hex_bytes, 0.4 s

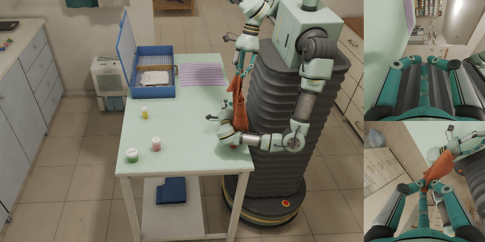R 225 616 985, -18 93 -31, 85 31 43, 0, tips 0 -4 147, 2 10 146, -11 2 149. L 227 915 1169, 13 0 99, -49 -87 7, 15, tips 0 16 147, 14 -8 147, -13 -8 146. Base. Camera 1855, 0 66 75, 100 1 0

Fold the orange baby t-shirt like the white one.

94E6F78EE800800800A6E80080080080080080080080080073B7327E4800800800E46800800800800800800800800800800800800
